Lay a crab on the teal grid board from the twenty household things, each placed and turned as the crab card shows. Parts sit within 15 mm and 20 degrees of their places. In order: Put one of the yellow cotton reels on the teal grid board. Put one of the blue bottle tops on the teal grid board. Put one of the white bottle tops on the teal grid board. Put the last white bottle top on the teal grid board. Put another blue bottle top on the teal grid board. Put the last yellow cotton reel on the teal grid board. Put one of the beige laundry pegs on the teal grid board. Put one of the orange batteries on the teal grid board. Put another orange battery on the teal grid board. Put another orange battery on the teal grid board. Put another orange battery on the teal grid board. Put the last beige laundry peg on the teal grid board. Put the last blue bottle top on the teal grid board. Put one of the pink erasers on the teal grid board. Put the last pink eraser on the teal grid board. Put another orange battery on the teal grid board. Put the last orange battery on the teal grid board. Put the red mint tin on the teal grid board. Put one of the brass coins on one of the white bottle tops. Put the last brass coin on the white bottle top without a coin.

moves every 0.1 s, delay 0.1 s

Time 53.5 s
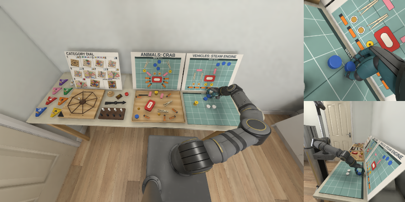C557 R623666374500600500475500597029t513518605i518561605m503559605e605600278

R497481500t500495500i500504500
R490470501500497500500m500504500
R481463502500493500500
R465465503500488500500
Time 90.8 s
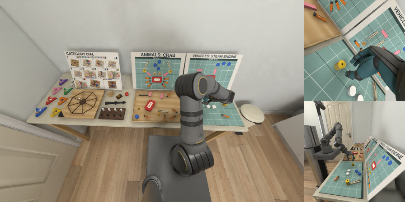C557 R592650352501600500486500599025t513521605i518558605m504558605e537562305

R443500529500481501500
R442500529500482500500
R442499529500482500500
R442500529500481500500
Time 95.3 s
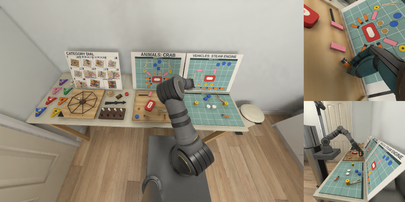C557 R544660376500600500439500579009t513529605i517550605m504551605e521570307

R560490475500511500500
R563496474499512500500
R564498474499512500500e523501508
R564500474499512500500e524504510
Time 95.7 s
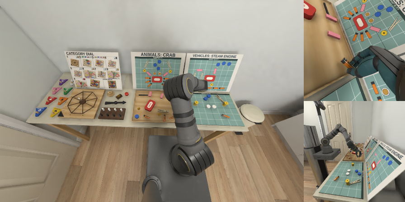C557 R563655368500600501449499586009t513529605i517550605m504551605e528565306

R565500474500512500500e527506511
R565500474500512500500
R564500474500512500500
R564500474500511499500
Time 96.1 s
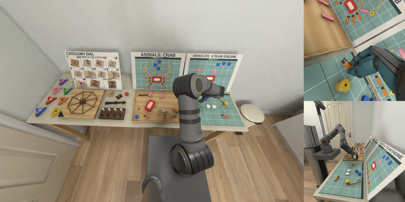C557 R586655359500600500462500593009t513529605i517550605m504551605e537567310

R564500474500512499500
R564499474500512500500e537514506
R564499474500512500500
R564500474500512500500
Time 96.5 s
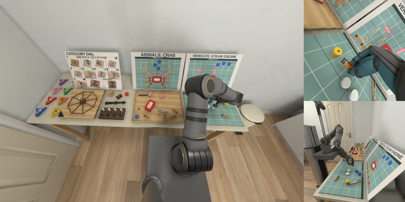C557 R608655350500600500476500597009t513529605i517550605m504551605e550571312

R563502474500512499500
R562506475500512499500
R553512478500510499500t501516494
R539518484500507500500
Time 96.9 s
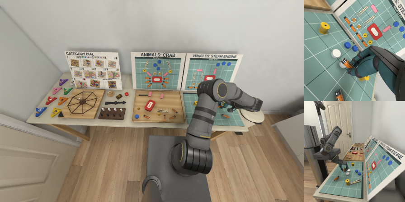C557 R631656340500600500490500600009t513529605i517550605m504551605e565577312

R522518491500504500500
R510511496
hold
hold
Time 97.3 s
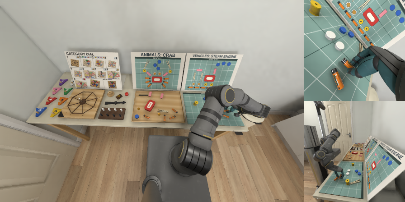C557 R641662336499600500497500600009t513529604i517551605m504551605e574582310

hold
hold
hold
R499500501
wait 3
R500506500
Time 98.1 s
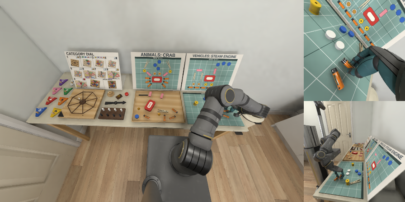C557 R641662336500600500497500600009t513529604i517551605m504551605e574582310

R500512500
R500515500
R500511500
R500506500
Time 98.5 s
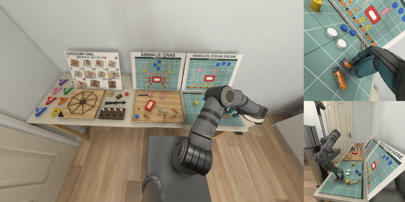C557 R641665336500600500497500600009t513529604i517551605m504551605e575584310

hold
hold
hold
R500500500t500511496i500492497m500496498
Rt500504499i500497499m500499499
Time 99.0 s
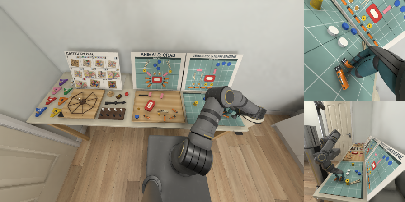C557 R641667336500600500497500600009t513529604i517551605m504551605e575585311

Rt500499500i500501500m500501500
Ri500502500
R500499500t500498500i500502500m500502500
R500497500t500498500i500502500m500503500
R499490500t500494500i500505500m500506500
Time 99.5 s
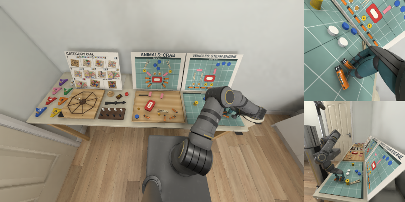C557 R641667336500600500497500600014t512527605i517553605m504553605e575585311

R498481500500499500500m500504500e493493501
R491470500500497500500
R481463498500493500500
R465464497500487500500
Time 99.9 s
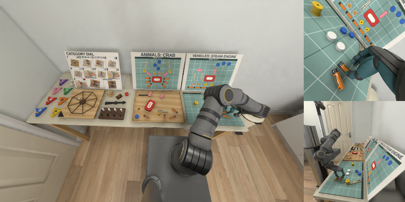C557 R639659336500600500495500600023t512522605i517557605m504557605e573582311

R452471495500482500500
R444483494500479500500
R441492493500478501500
R439498493499477501500e468483498
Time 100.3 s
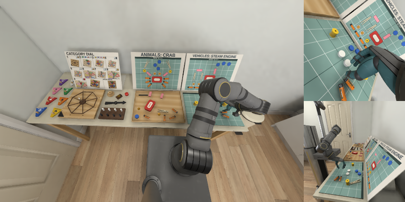C557 R623650334501600501474500597024t512521605i517558605m504557605e563572310

R439500494499477501500e467485497
R439500494499477501500
R439501493499477501500
R439500493500477501500
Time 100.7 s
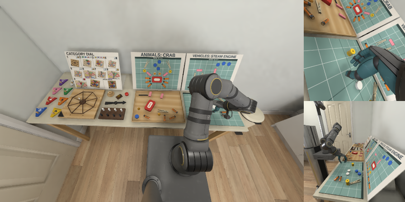C557 R602650332501600500449500586024t512521605i517558605m504557605e551566308

R439500493500477501500
R439500494500477501500e467486484
R440500493499477500500e467487483
R440501493499476500500e468488480
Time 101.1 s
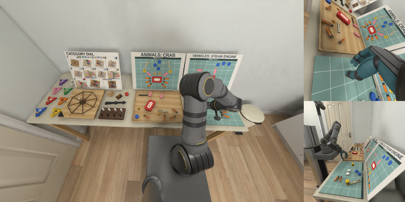C557 R580650329500600501427500569024t512521605i517558605m504557605e540559303

R440500493499477500500e471487477
R440500494500477501500e474488475
R440499494500477501500e476488473
R440500493500477501500e479489473
